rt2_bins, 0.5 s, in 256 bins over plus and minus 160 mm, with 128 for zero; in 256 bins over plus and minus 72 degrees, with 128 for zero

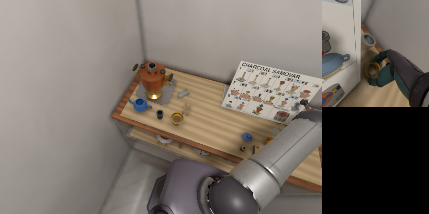R 623 -494 28, 0 0 -100, 40 -91 0, 56, tips 15 11 125, 24 82 126, 6 81 125, -10 40 66, -22 39 60. Base. Camera 7 175 858, 48 18 -86, 35 -94 0

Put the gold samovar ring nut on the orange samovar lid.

0 128 128 136 128 128 128 155 129 146 125 127 120 127 128 119 126 128 128 124 129 128 125 128 128 128
